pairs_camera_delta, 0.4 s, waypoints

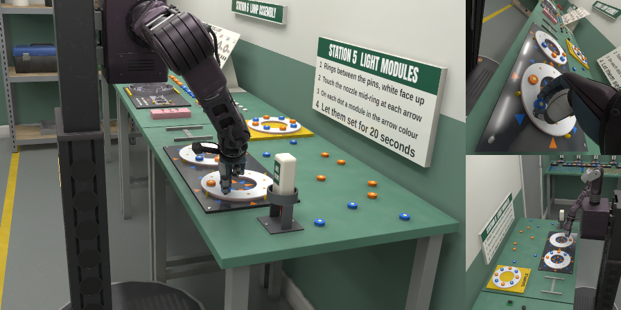R -17 79 1233, -3 94 34, 1 -34 94, 17, tips 13 24 104, 19 54 105, 5 54 105, -9 36 47, -18 35 42. Base. Camera 1303, 4 -94 -34

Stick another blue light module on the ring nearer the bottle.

position x=-1 y=+2 z=+1 rotation rx=+0.0 ry=-0.4 rz=+0.0 grip=+4 thumb thumb_x=+0 thumb_y=-4 thumb_z=+0 index index_x=+0 index_y=+4 index_z=+0 middle middle_x=+0 middle_y=+4 middle_z=+0 ring ring_x=+0 ring_y=-1 ring_z=+0 little little_x=+1 little_y=-1 little_z=+1 | base forward=+0 left=+0 turn_left=+0.0
